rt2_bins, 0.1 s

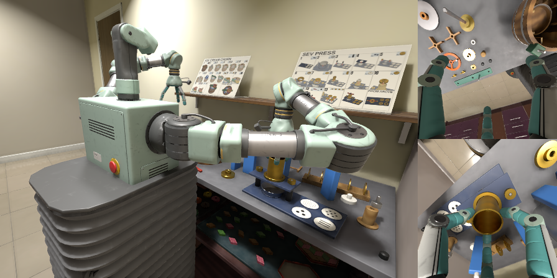R 375 -365 957, 0 0 -100, 96 28 0, 52, tips 0 -34 146, 29 17 146, -30 16 146. L 501 308 1095, 0 0 -100, 0 -100 0, 142, tips 0 82 147, 71 -41 147, -71 -41 147. Base. Camera -304 -548 1213, 77 57 -28, 60 -80 4

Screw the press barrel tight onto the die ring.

0 128 128 128 128 128 131 159 128 126 128 129 129 128 127 129 128 128 128 128 128 128 128 0 128 128 128 128 128 128 128 128 128 128 128 128
